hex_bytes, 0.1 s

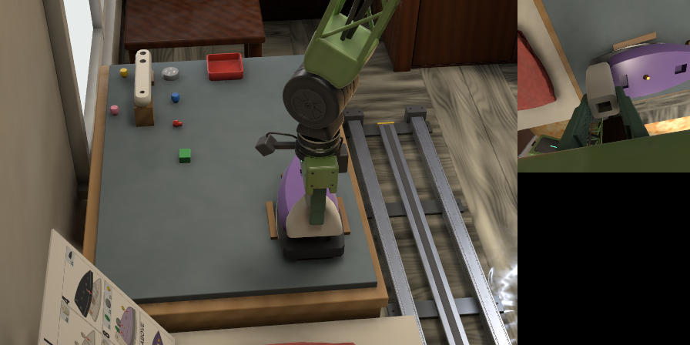R 85 945 1003, 0 100 -1, -7 1 100, 38. Base. Camera 1054, 0 65 76, 100 0 0

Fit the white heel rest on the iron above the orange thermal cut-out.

7F7807827800800800B97800800800
